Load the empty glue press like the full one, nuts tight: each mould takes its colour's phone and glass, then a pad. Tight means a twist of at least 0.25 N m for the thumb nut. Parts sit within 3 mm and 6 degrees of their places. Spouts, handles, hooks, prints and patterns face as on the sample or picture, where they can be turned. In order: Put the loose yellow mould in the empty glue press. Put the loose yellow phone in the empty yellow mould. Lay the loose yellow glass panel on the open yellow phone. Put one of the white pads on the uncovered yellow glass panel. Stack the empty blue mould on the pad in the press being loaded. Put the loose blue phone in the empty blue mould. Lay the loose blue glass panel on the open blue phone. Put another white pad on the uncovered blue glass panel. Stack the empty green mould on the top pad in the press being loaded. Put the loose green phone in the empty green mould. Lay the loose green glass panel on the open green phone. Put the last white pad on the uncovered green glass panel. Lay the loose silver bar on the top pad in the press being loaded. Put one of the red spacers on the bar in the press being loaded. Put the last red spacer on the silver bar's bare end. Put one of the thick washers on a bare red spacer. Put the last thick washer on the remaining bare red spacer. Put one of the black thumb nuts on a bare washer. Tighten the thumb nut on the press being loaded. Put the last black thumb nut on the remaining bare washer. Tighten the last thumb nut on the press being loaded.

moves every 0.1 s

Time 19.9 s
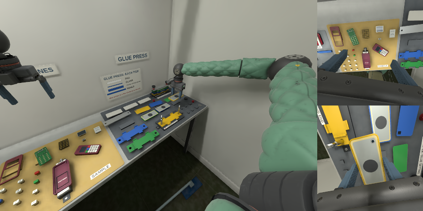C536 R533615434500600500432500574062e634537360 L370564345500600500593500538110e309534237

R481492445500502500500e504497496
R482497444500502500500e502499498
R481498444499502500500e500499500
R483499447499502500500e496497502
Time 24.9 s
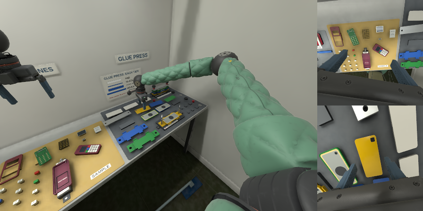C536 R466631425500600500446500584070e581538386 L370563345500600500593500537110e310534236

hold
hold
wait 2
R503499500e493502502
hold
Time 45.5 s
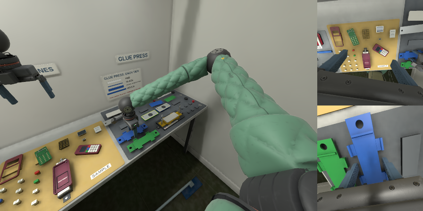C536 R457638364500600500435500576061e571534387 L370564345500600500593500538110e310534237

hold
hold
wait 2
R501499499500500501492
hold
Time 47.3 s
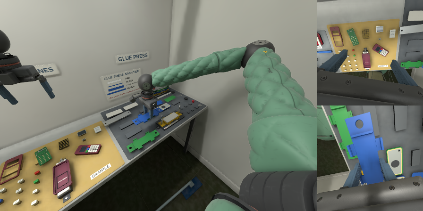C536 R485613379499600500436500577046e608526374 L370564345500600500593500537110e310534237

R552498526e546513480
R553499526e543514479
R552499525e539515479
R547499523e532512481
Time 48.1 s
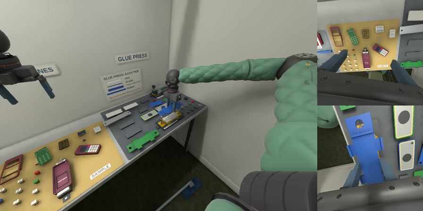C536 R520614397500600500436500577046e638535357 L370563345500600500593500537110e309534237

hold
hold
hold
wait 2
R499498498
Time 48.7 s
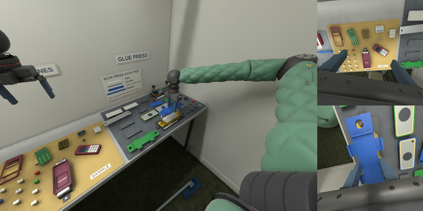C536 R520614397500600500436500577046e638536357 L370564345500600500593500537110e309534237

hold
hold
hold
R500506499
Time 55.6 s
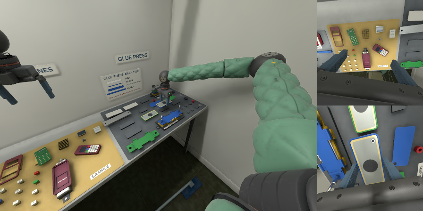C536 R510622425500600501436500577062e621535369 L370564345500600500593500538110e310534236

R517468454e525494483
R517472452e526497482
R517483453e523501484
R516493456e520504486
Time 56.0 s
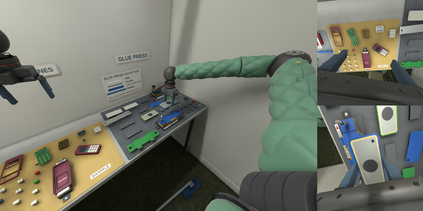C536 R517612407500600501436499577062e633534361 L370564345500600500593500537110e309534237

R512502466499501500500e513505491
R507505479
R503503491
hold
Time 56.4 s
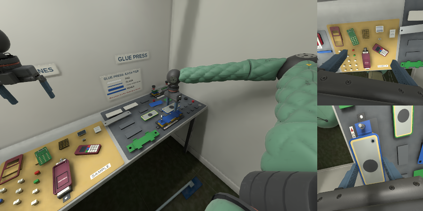C536 R520613397500600500437500577062e638535357 L370563345500600500593500537110e309534237

R501499499
hold
R500499498
R500504499
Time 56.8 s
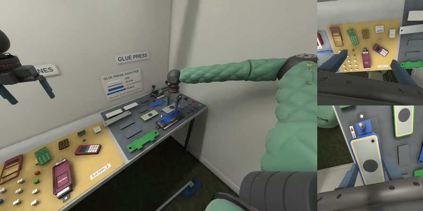C536 R520614397500600500437500577062e638535357 L370563345500600500593500538110e309534237

R500512499
R501523499
R500530499e491508509
R500530499
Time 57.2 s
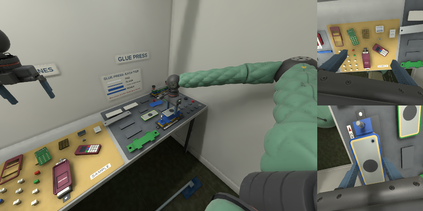C536 R520623397500600500437500577062e637538358 L370564345500600500593500538110e309534237

R500522499
R501515499
R500509499
R500506499
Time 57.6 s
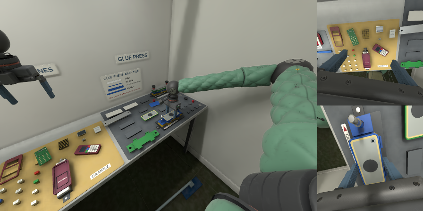C536 R520630397500600500437500577062e636541359 L370563345500600500593500538110e309534237

R500504499
R500502499
R500501499500500500512
hold
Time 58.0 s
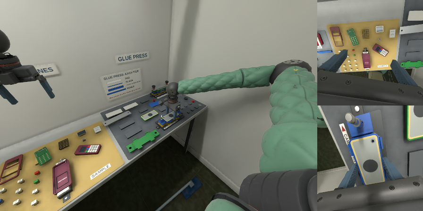C536 R520632397500600500437500577062e636541360 L370563345500600500593500538110e309534237

hold
hold
hold
hold
R500490499
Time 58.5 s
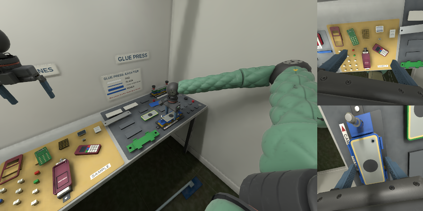C536 R520632397500600500437500577074e636541360 L370563345500600500593500537110e309534237

R499481502
R493478516500501500500e488489508
R487482532500502500495e476488516
R482491544500504500500e468493522
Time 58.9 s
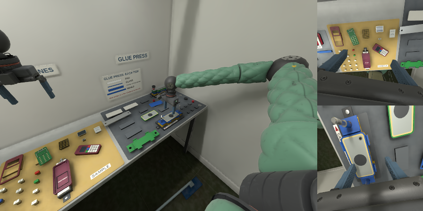C536 R516625406500600500438500579073e633538362 L370564345500600500593500538110e309534237

R480501550500505500500e462496525
R479506552501504500500
R479506553501504500500
R480506551501504500500e456504525
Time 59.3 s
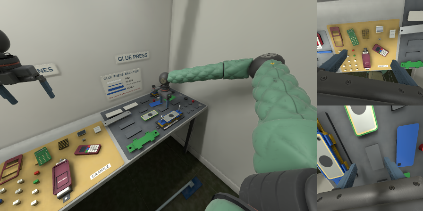C536 R508627428500600499443501582069e619537371 L370564345500600500593500538110e310534237

R480507551501505500500e455506524
R480507549501504500500e454508523
R483507545501504500500e458512520
R487505533e466509515
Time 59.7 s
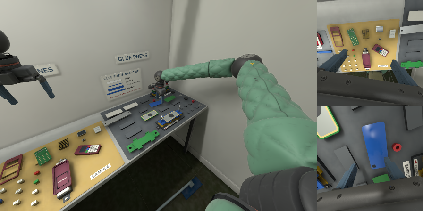C536 R501631447500600499448501586069e604539378 L370564345500600500593500538110e310534236

R493503520501502500500
R498500508
hold
hold
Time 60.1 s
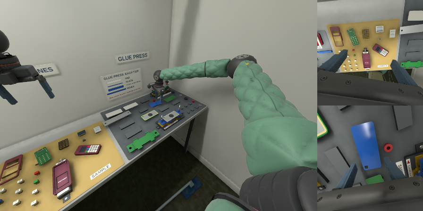C536 R499631451500600500449500586069e599540380 L370563345500600500593500538110e310534236

hold
R500504500
R500508500
R500511499
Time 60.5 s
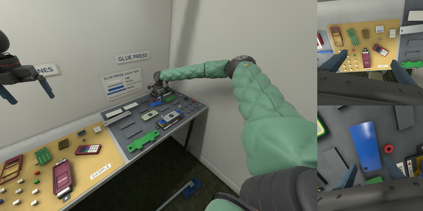C536 R499634451500600500449500586069e599541381 L370564345500600500593500538110e310534236

R501511499
R501510499
R501507499
R500503499
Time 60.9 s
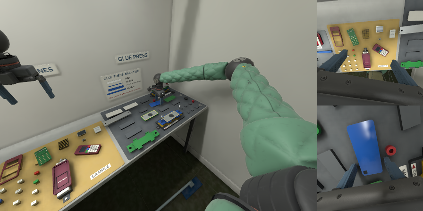C536 R499638451500600500449500586069e598543381 L370564345500600500593500538110e310534236

R500502499
R501501499
R501501499
R501500499500500500483
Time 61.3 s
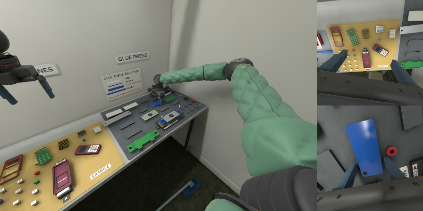C536 R499639451500600500449500586069e598544381 L370564345500600500593500538110e310534236

hold
hold
hold
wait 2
R500489499e493498502
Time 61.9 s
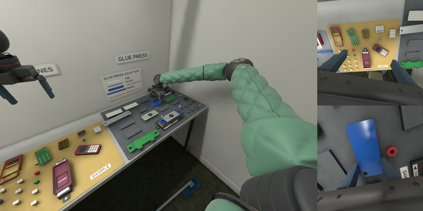C536 R499639451500600500449500586055e598544381 L370564345500600500593500538110e310534236

R501479498500502501500e495493501
R503469491500511500500e501488498
R505466483500523500500e507486495
R507471476500535500500e509485494
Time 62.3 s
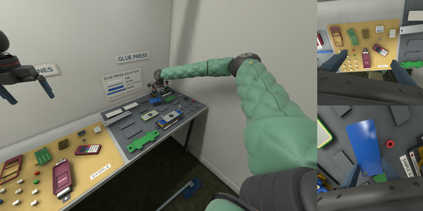C536 R500627447500600501469500595055e602538379 L370564345500600500593500538110e310534236

R509481470500543500500e512489493
R510489467499547500500e513492493
R510491467499548500500e513494493
R509491467499548500500e512493493
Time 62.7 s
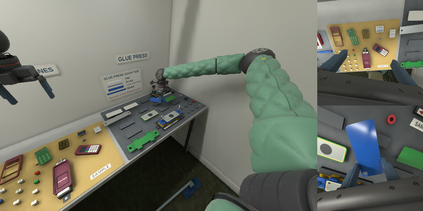C536 R504623434500600500535500594055e610533374 L370564345500600500593500537110e309534236

R509490466500548500500e512492492
R510490466500548500500e512493492
R510490467500547500500e512494492
R509490467499548500500e512494492
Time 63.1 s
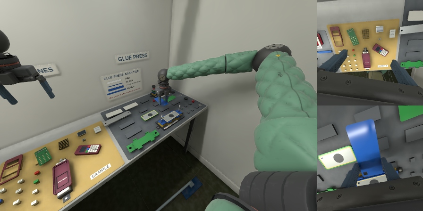C536 R508620420500600501586500551055e618528369 L370564345500600500593500537110e309534237

R509491467499547500500e510495493
R509491467500548500500e514506493
R510491466500548500500e516511493
R510491466500548500500e516508492
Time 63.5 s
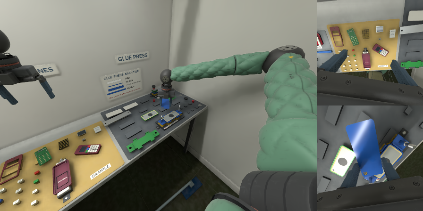C536 R511616406500600500599500484055e626529365 L370564345500600500593500537110e309534237

R509491468500547500500e512498492
R508493469499545500500e510498493
R507495472499541500500e509498494
R505498479500529500500e505500497
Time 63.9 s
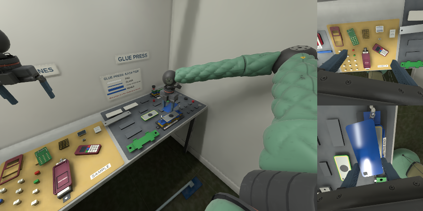C536 R514614395500600500572500431055e632529360 L370564345500600500593500538110e309534237

R504499487500518500500
R502499493500509500500
hold
hold
R500498500500500500500
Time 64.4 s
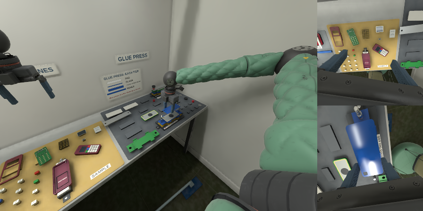C536 R515614392500600500564500423055e633529359 L370564345500600500593500537110e309534237

R500499499
R501504499
R501511499
R501521500
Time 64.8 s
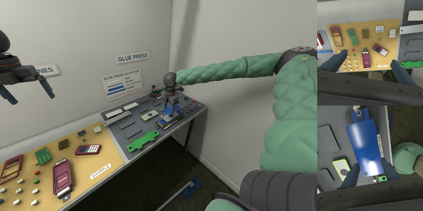C536 R515617392500600500563500423055e633530360 L370564345500600500593500537110e309534237

R500526500
R500525499e495521509
R500519499
R501513499
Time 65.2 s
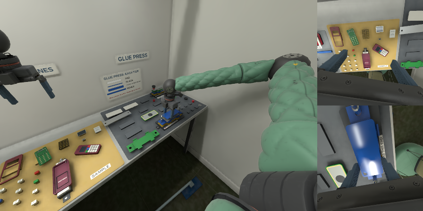C536 R515627392500600500563500423055e633536361 L370564345500600500593500537110e309534237

R500508499
R500506499
R500504499
R501502499
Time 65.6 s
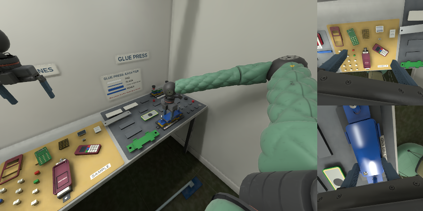C536 R515630393500600500563500423055e632538362 L370563345500600500593500538110e309534237

R501501499500500500513
hold
hold
R500498499
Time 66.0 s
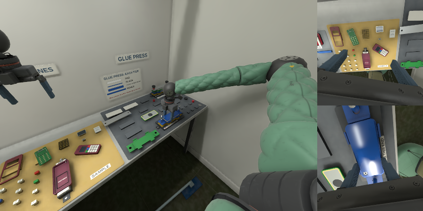C536 R515631393500600500563500423055e632538362 L370563345500600500593500538110e309534237

hold
hold
hold
hold
R499491500
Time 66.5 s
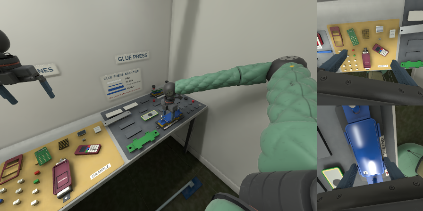C536 R515631393500600500563500423068e632538362 L370563345500600500593500538110e309534237

R495483502
R484476508
R472475514500500500494
R462479521e458485524
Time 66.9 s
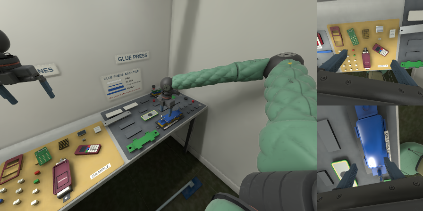C536 R509623396500600500563500423068e627535365 L370563345500600500593500538110e309534237

R456485524e452486526
R454494525e447492527
R453502525e447498526
R454506525e445503525
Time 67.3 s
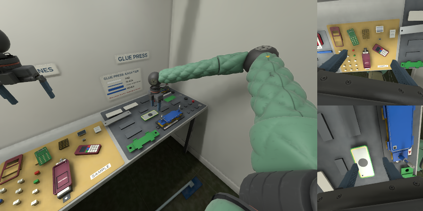C536 R491620407501600499563499423062e608530375 L370564345500600500593500538110e310534237

R454507526e445505523
R455508525e444508521
R455508525e446510518
R454509526e446512516
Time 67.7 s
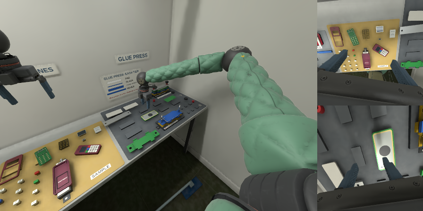C536 R471624418501600499563499423062e588532383 L370564345500600500593500538110e310534237

R454508527e445513514
R455508525e444514512
R455508525e443516510
R459508524e446518508
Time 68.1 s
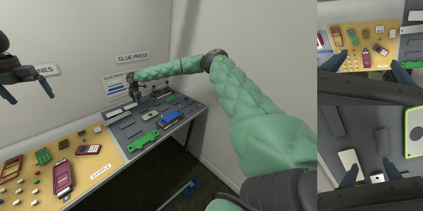C536 R452628429501600499563499423062e566535387 L370564345500600500593500538110e310534236

R464506521e452517505
R474504515
R485501509
R494499505
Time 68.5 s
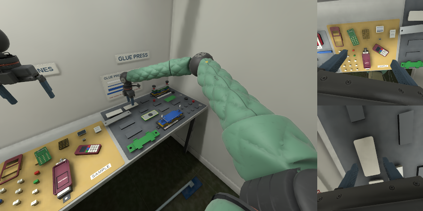C536 R440630435500600499563499423062e553539389 L370564345500600500593500538110e311534236

hold
hold
hold
R501504499
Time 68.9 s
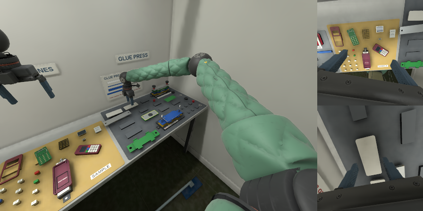C536 R439630436500600500563500423062e553539389 L370563345500600500593500537110e310534237

R501510499
R502514499
R502513500
R501510500
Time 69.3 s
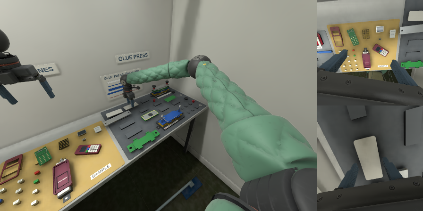C536 R440636436500600500563500423062e552542389 L370564345500600500593500538110e310534236

R501507499
R501505499
R502503499
R501501499
